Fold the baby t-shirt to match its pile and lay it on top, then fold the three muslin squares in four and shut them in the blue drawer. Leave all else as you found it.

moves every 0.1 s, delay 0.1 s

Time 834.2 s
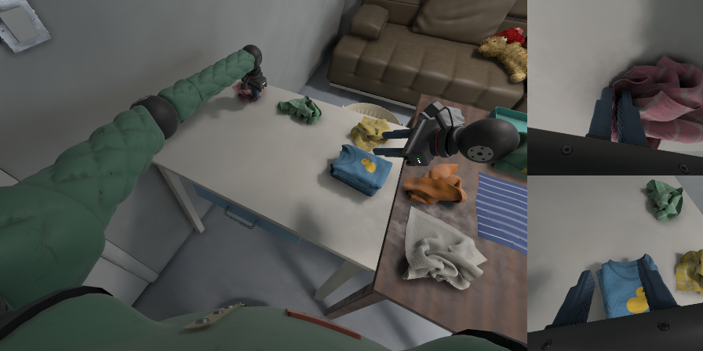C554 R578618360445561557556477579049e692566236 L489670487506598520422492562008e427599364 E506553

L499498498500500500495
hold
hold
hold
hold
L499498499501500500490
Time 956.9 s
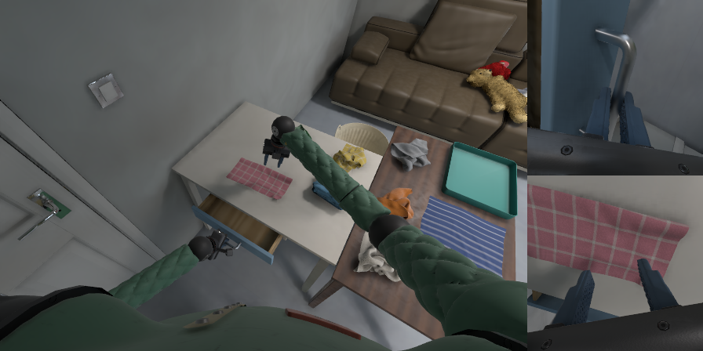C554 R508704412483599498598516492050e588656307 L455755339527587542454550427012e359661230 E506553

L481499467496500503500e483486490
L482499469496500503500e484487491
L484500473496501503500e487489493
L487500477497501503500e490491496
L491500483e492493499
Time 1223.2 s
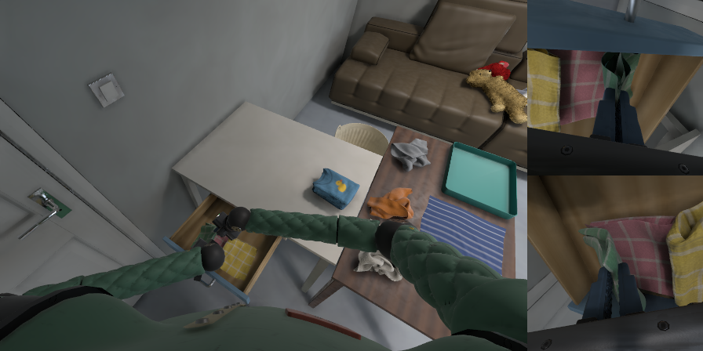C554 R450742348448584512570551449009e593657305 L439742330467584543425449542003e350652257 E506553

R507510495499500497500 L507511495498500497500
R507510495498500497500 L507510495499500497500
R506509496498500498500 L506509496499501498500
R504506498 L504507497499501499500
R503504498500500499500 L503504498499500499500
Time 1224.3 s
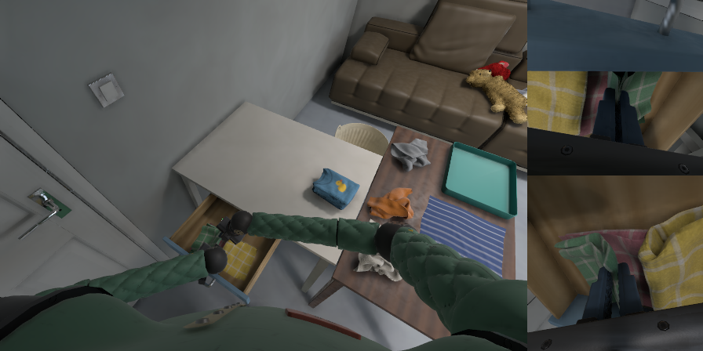C554 R453749346452587509572545448009e593657304 L442749328472587540423455544003e353654256 E506553

R507497498 L507497498
R508496496 L509496497
R510495496 L510496497
R510496497 L510496497
R508497498 L508496498
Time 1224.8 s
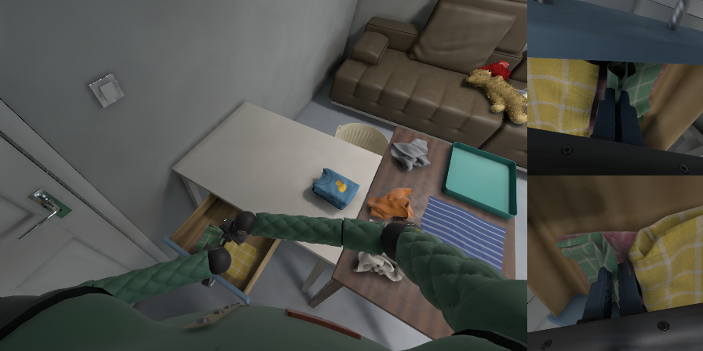C554 R457747345452587510572546448009e596657304 L446748327472587540423455544003e354656256 E506553

R505497498 L505497498e502501505
hold
L501499499
R501499499
hold
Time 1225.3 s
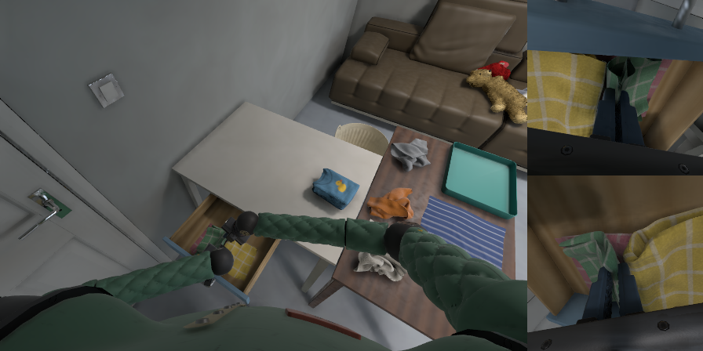C554 R459747344452587509572545448009e598656303 L448747327472587540423455544003e355657256 E506553

hold
R501501499 L501500499
R502503499500500501500 L502503499501500501500
R502506498501500502500 L503506498
R503507497 L503507498501500502500
R503507497501500501500 L503507498
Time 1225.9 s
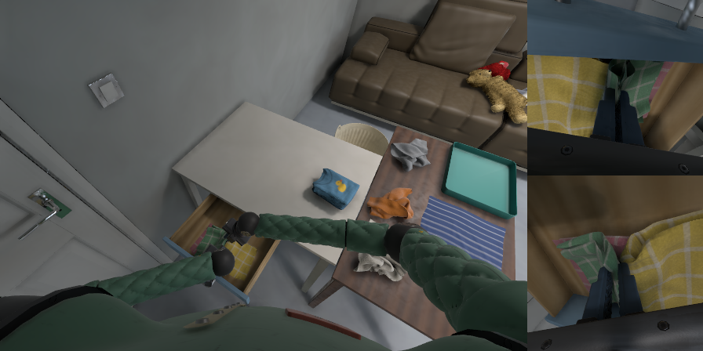C554 R459749344451587510572547448009e598657302 L448749327471587540423454544003e357658256 E506553

R502504499501500501500 L502505498501500501500
R501502499
R501500499
L501499499
hold
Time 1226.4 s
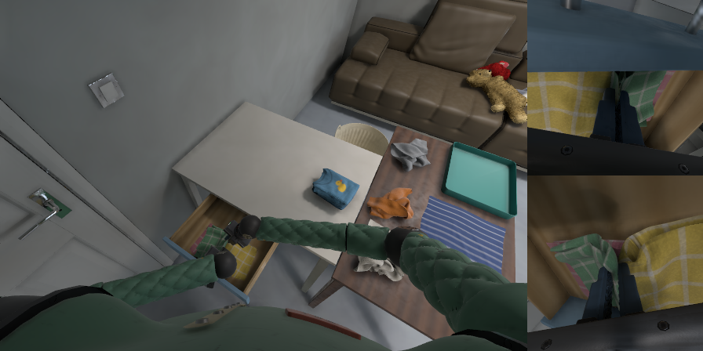C554 R459751344450586511571548449009e598658300 L449751326470586541424452543003e358659256 E506553

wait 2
R501498499500500500510 L500498499500500500510
R501498499500500500509 L500497499500500500515
R501497499 L501496499
R501495499499500499500e498496508 L502496499499500499500
R504494497498500497500e499494509 L504495498498500497500
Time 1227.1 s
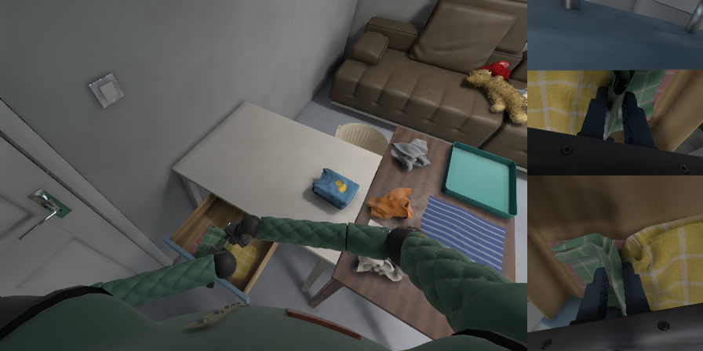C554 R460751343450586510571548449018e599658301 L449751326470586541424452544018e358659256 E506553

R506494496498500496500e499494508 L505494496498500496500
R507496495498499496500 L507495495498500497500
R508496494498499497500 L509497494498501497500
R509497493498500497500 L510498493498501497500
R510498493498500497500 L510498493498500497500
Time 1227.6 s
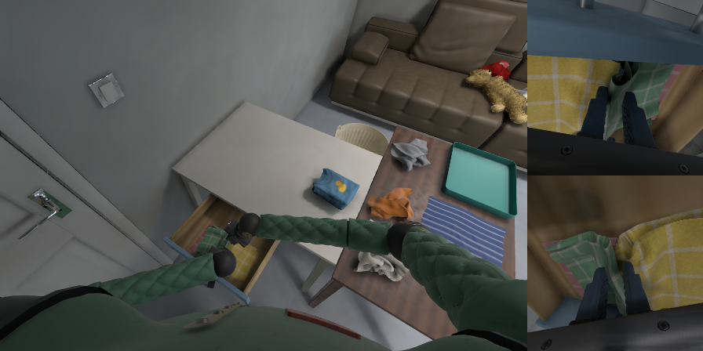C554 R462749342455589507574542448018e600656303 L452749325475589538421458546018e357658255 E506553

R510498493498500497500 L510498493498500497500
R509498494499499498500 L509498494498500497500
R508498494499499497500 L508498494498500497500
R507497495498500497500 L507497495499500497500
R506493496497500497500 L506493496498501497500
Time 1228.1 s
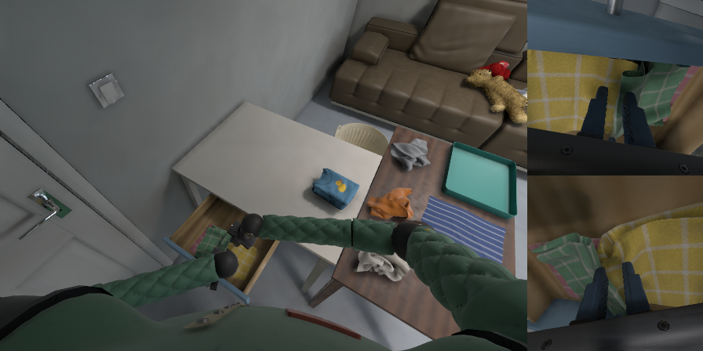C554 R467749339460591504577536447018e602655303 L456749322480592535419465547018e358659254 E506553

R506489497497499496500 L505488497497501496500
R504481497497499495500e499490514 L504482497497501495500e492493507
R503476497497500495500e499488515 L504477497497500495500e490491507
R504471497497500495500 L504471498497500495500
R504470497497499495500 L504469497497501495500
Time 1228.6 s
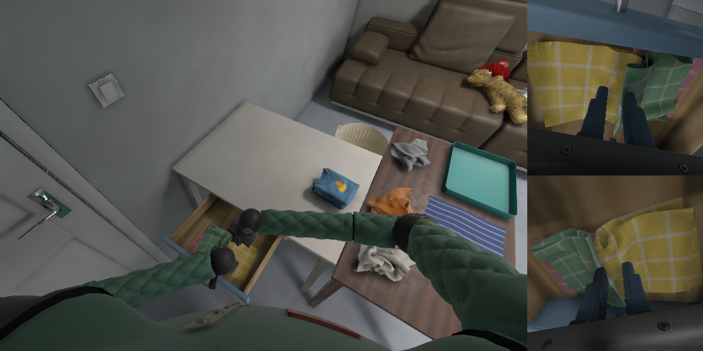C554 R469740337468595499579526445018e604649309 L459740320488595530417474550018e353655256 E506553

R503471497497499495500 L503471497497501496500
R502473498497499496500 L502474498498500497500
R502480498498500497500 L502481498498500497500
R502487499499500498500 L502487498
R501492499 L501492499
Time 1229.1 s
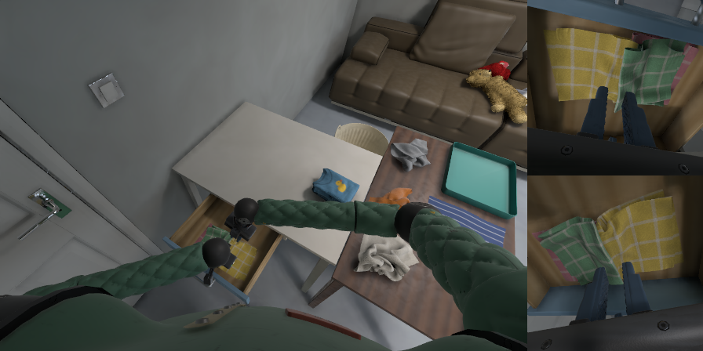C554 R471728336475597494582518445018e604645313 L460728319495597526416482551018e349651256 E506553

hold
hold
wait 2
R501500499500500501503 L498498497500500499500
R500500498501499502500 L495497494
R500501497502499503500e503500500 L491496491500500498500
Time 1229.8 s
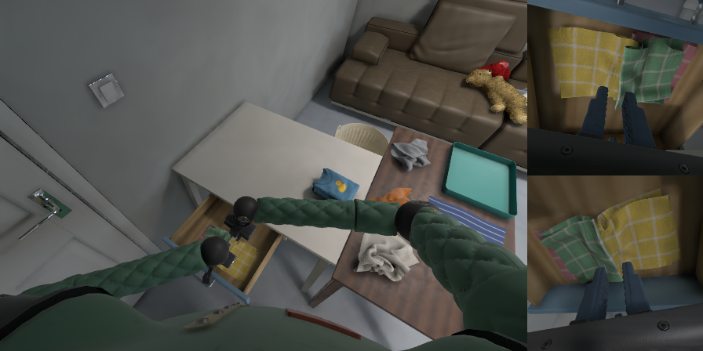C554 R471727336474596494582518445021e605645313 L459727319496597525416483552018e347650256 E506553

R499501497503499505500 L487495487501501498497
R499502497503499506500 L483494485501501497500
R498503495504498507500 L481494483501500496500
R499504495504498508500 L480494483501500496497
R499505495504498508503 L480494483501501496495
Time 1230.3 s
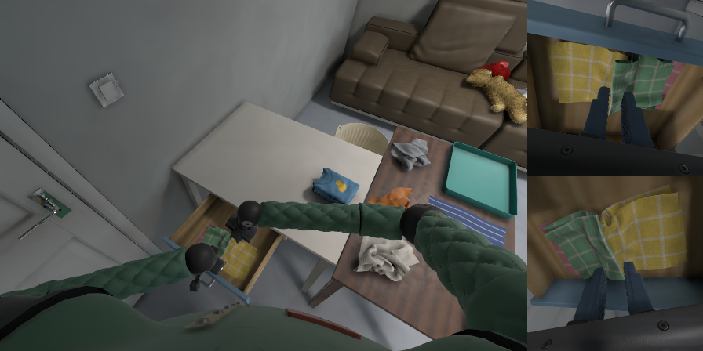C554 R470729335465594498581529449021e609647309 L451724312502596527415487552012e336639250 E506553

R499505496504499507500 L482495486501501496500e478472496
R498504497504499507500 L483497487501501496500
R498505497504499508500 L484499490502500496500
R498506496504499508500 L484501492502500495497
R497507496504500508500 L484501493502501494500
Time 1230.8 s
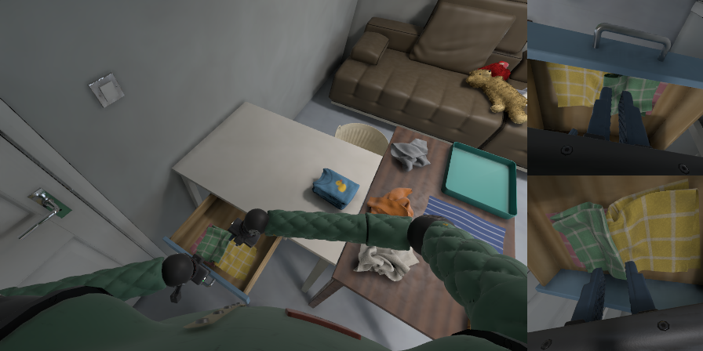C554 R469732334454589503578542453024e612650304 L442723306508596528415492553010e328628247 E506553

R496508497504500508500e502506491 L485503493502501494495
R495510496504500509503 L485504495502501495500
R495510497504499509500 L487504496503501495500
R495511497504499509500 L491504497503501495500
R495510498504500509500 L495505497503500496500
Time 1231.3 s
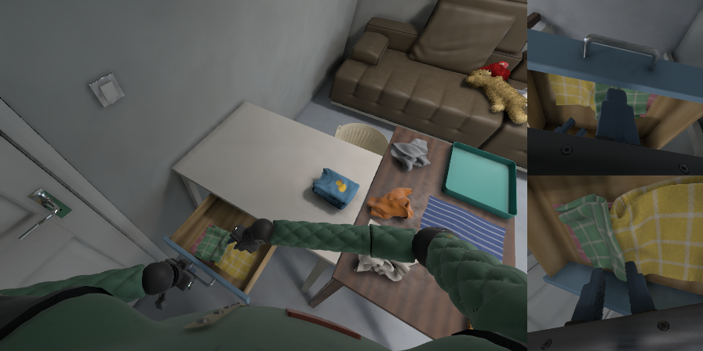C554 R466737333441580508571556457024e615654297 L434725304519593532416498554000e320616244 E506553

R495510498504500508500 L498505499503500497500
R495508498503500507500 L500506499504500498500
R496507498503500507500 L501507500504500498500
R497506498503500506500 L502507501503500498500
R498504498502500504500e496501501 L502506501502500499500
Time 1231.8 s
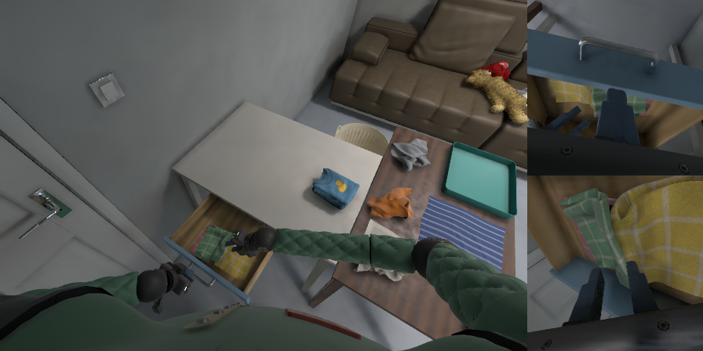C554 R463743332429570513561569462027e614658291 L432729304524589538416500554000e320616241 E506553

R499502500 L502504500502500499500
R500500500500500501500
R500499499
hold
hold
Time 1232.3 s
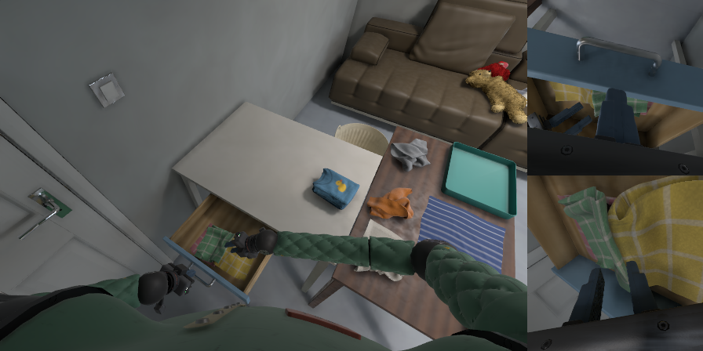C554 R462744332428567514559571462027e614658291 L433731304525588540416500554000e321617239 E506553

R499500499
R497502500
R493505500
R491507501
R490508501
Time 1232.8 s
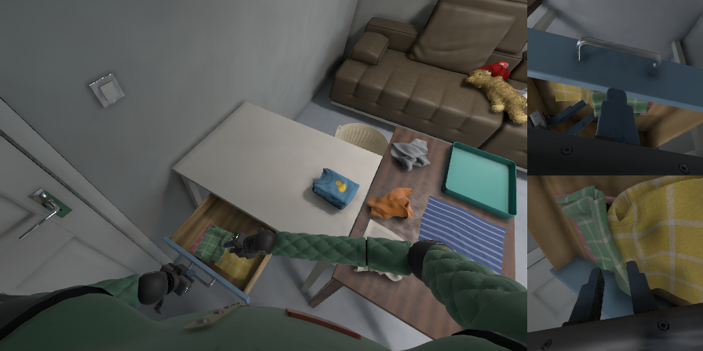C554 R460746332428567514559571462027e612659291 L433731304525588540416500554000e321617240 E506553

R492507501
R493506500
R495504499501500500493e490501504 L501499499
R498503499e494500504
R501501500500500500486
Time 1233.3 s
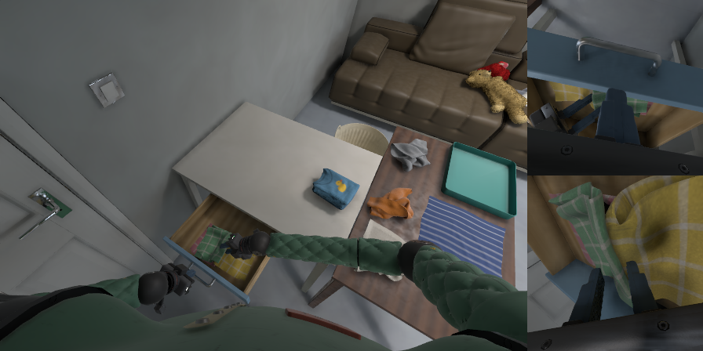C554 R456750333428567514559571463027e606661292 L433732304525588540416500554000e321617239 E506553

R501500499
hold
R500500499500500500493
R500499499500500500493
R501498499500500500495
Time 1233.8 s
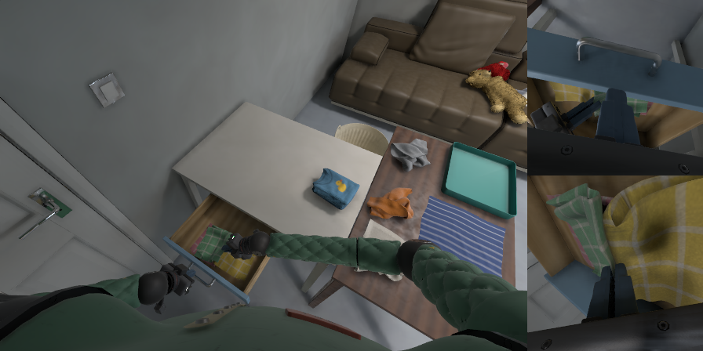C554 R456751333428568514559571463003e606661292 L433731304525588540416500554000e321617240 E506553

R501498499
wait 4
R500499500
R499499500501501501500
R497498501
R496498501
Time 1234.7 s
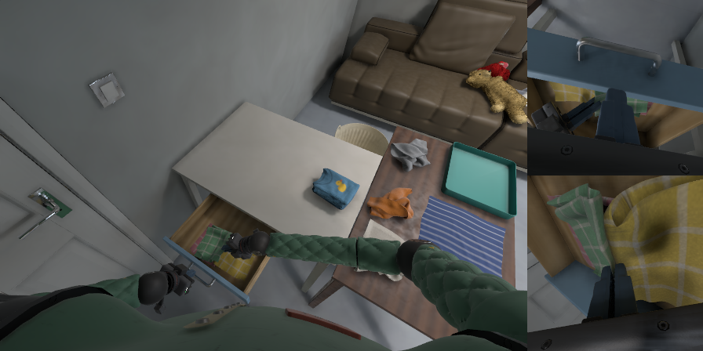C554 R456751333427567515559572462002e605662291 L433731304525588540416500554000e321617239 E506553

R495498502500501501500
R494499502
R494498503501501501500
R494498503501502501500
R495498503
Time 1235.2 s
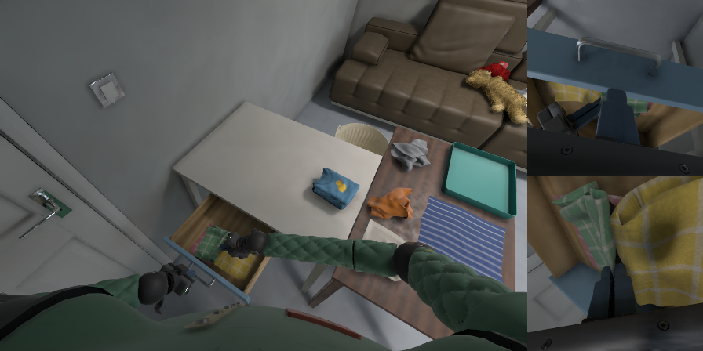C554 R453751335427566516557573462002e603663291 L433731304525588540416500554000e321617240 E506553

R496498503501501501500
R497498501
R498499500500501501500
hold
hold
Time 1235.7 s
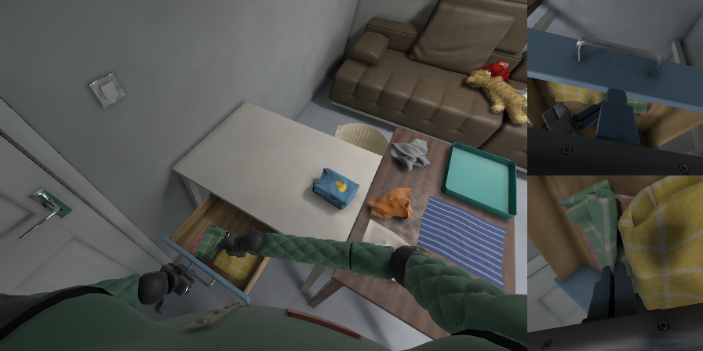C554 R451751336426565518555574461002e601665289 L433731304525588540416500554000e321617240 E506553

hold
hold
R501496499500500499500
R502493498e500496506
R502489498500500498500e502496507
R503486498499500497500e502496505
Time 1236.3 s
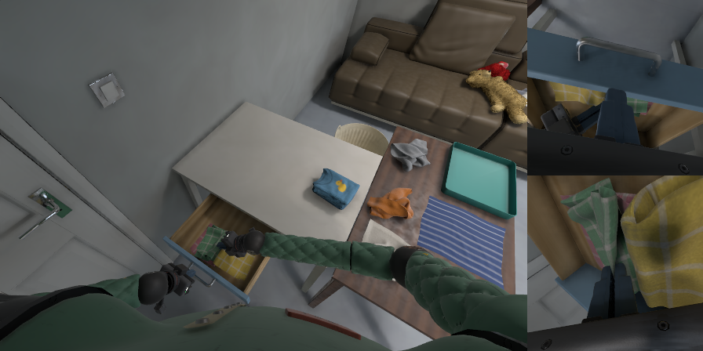C554 R451749336427566518556573461002e601665289 L433731304525588540416500554000e321617240 E506553

R503485498499500496500e502497504
R502484498499500496500
R499485499500500496500
R497485501500500496500
R495486502500500496500
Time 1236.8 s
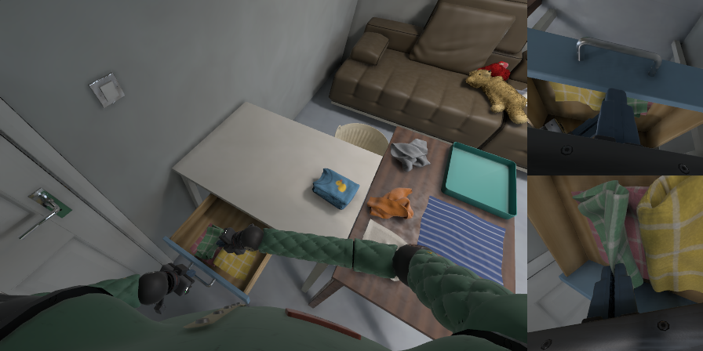C554 R451742336432571517561568460002e603663290 L433731304525588540416500554000e321617240 E506553

R493485503499501496500
R492485504500501496500
R490485505500501496500e487497512
R490485505500501496500e486497513
R490485505500501496500e486498511
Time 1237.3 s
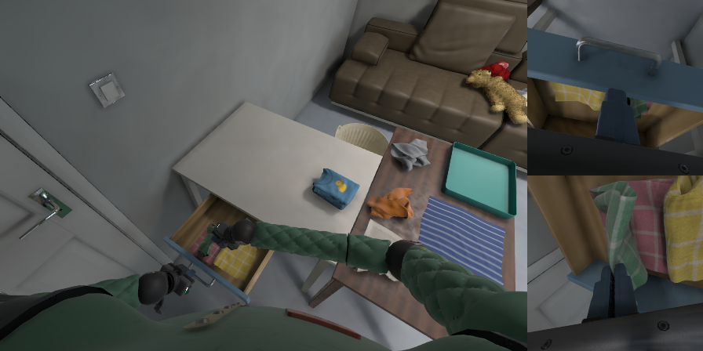C554 R446734339438577518566563458002e598663294 L433731304525588540416500554000e321617240 E506553

R490485504501501497500e486499509
R490484505501502497500
R490483505501502497500
R490482505501502497500
R490484506501502497500
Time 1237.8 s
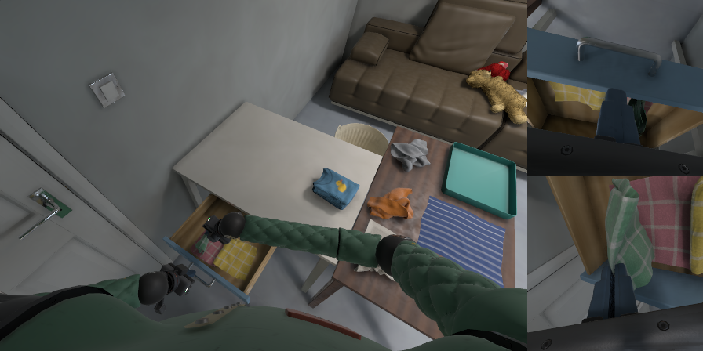C554 R441726342444580520568559457002e592663297 L433731304525588540416500554000e321617239 E506553

R488485506502502497500
R488489506502502498500e483498510
R488492506501502498500
R487495508
R486498508501501499500
